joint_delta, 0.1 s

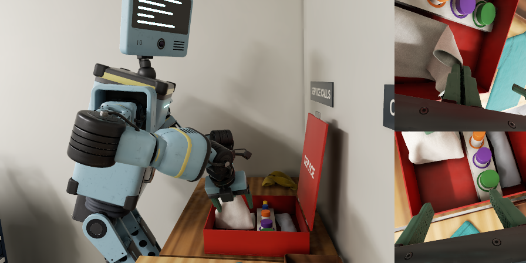R joints 13 90 -15 130 92 -43 -47, 361 -311 919, 25 48 -84, 96 -21 17, 84. L joints 54 -4 -58 103 34 -90 65, 367 -161 897, 11 -51 -85, -15 -86 49, 3. Torso joints 461. Base. Camera 285 -1179 1285, -2 99 -16, 100 1 -6

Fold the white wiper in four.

L505502498501500487501503 B500500500
